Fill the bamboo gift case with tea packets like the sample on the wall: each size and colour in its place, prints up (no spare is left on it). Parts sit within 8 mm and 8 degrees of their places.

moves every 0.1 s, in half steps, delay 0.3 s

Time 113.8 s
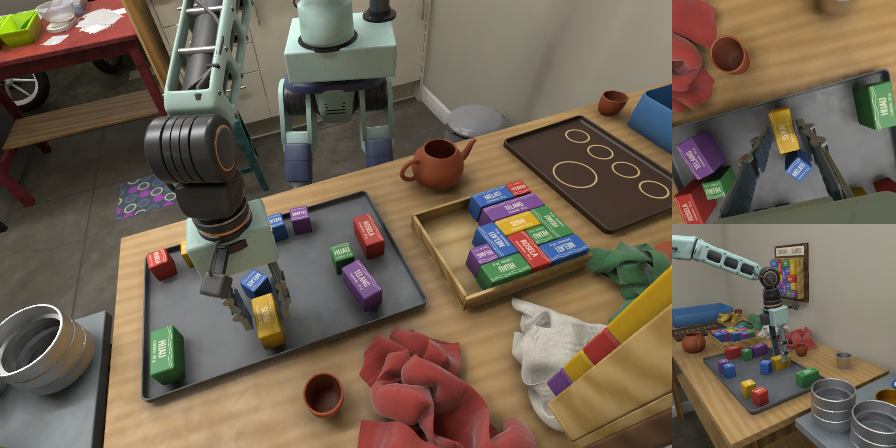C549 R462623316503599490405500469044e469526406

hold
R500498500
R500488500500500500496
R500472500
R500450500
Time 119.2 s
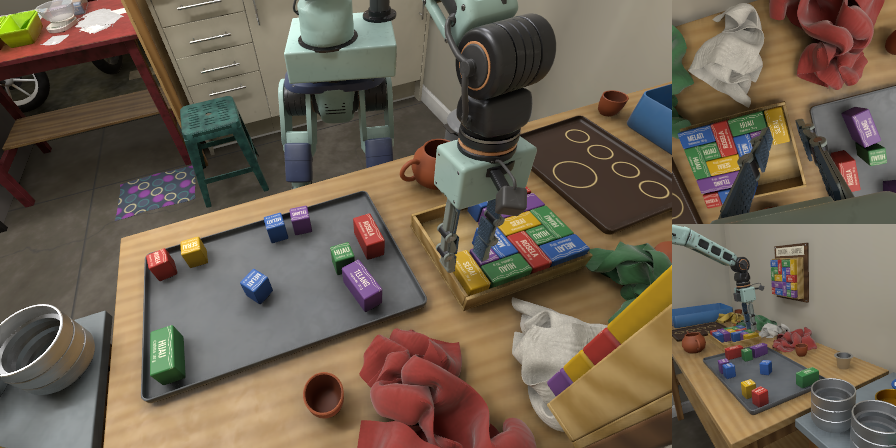C549 R537613331503600491406500467044e506511414

R405502495506486503500
R409504496506488503500
R419510497506490503500
R435512497504492502500e463512492
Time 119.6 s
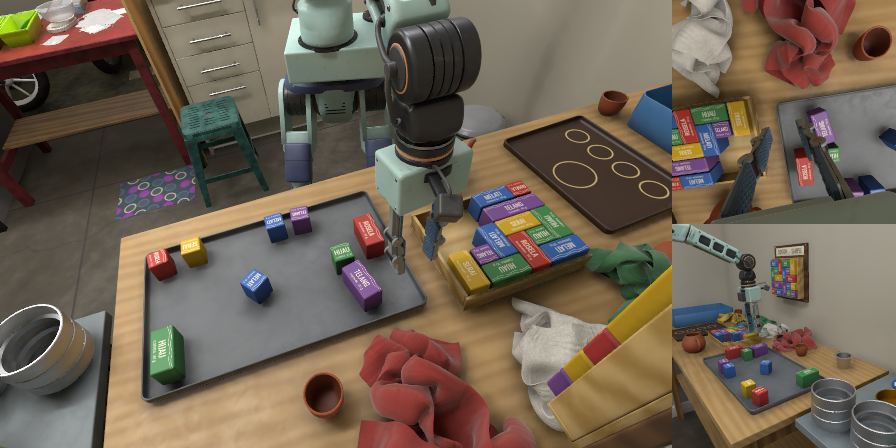C549 R517611330501600495410499457044e497510413

R462514498502494502500
R482512500
R494510499
hold
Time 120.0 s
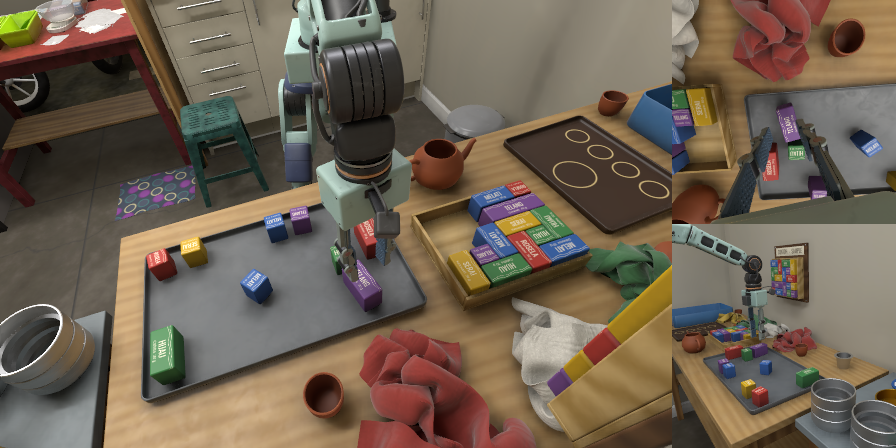C549 R501613329500600499413500450044e488512411

hold
hold
R500508500
R500518500
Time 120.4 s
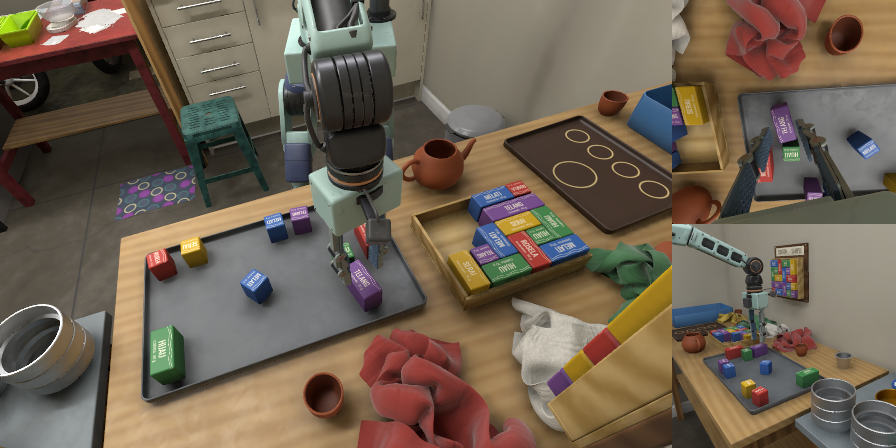C549 R499615329500600500414500450044e487513410

R500528500
R500530500
R500528500
R500522500
R500512500
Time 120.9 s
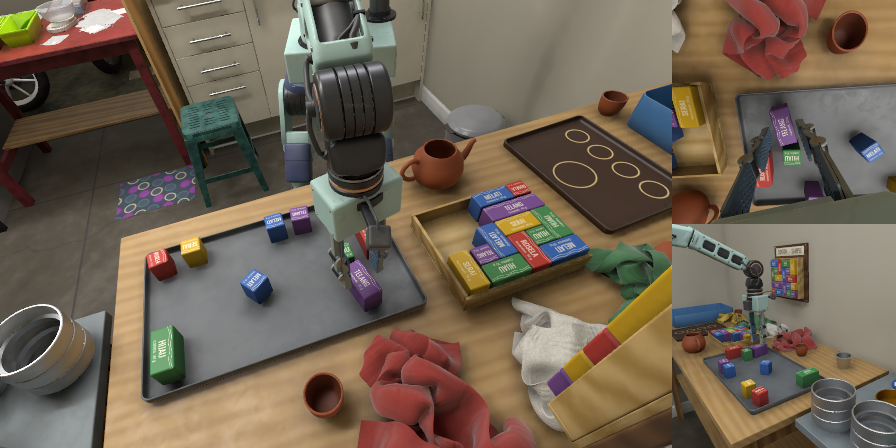C549 R500618329500600500414500450044e487514410

hold
hold
R500500500500500500487
hold
